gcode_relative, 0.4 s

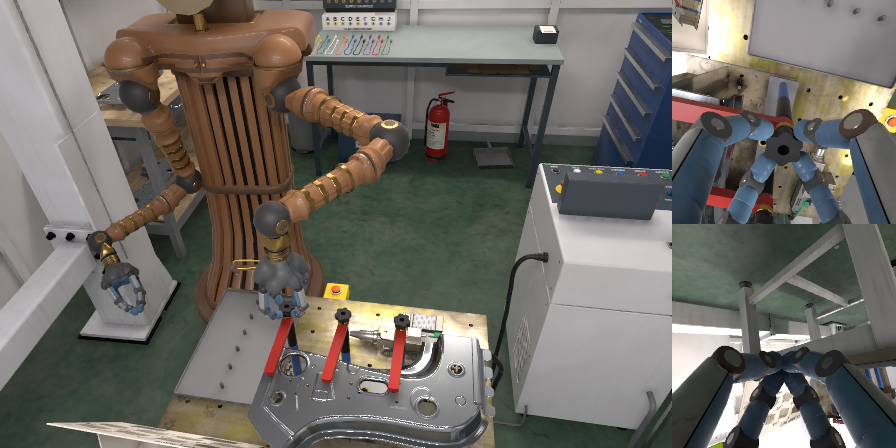R 467 -279 -6, 58 58 -58, -7 74 67, 6, tips 0 -14 178, 11 -2 179, 1 11 179, -10 -1 179. L 701 344 312, 0 0 -100, -60 -80 0, 35, tips 0 28 177, 28 0 178, -1 -27 178, -26 0 178. Base. Camera 1513 615 1233, -78 -12 -62, -12 99 -5

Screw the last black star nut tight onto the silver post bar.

T1 G91 G1 X0.0 Y0.0 Z0.0 A0.0 B0.0 C0.0 S0.0
T2 G91 G1 X0.3 Y0.3 Z0.0 A0.0 B-0.2 C-41.1 S20.4
